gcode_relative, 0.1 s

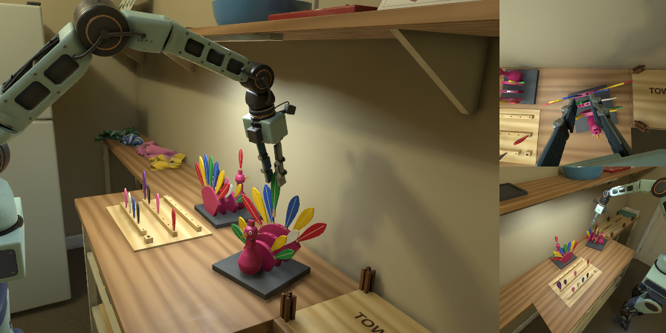R 701 -52 1119, 31 11 -94, 30 -95 -1, 30. Base. Camera 138 -910 1436, 47 84 -27, 87 -48 3

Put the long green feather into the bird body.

G91 G1 X4.7 Y0.4 Z-2.8 A0.0 B0.0 C0.0 S0.0
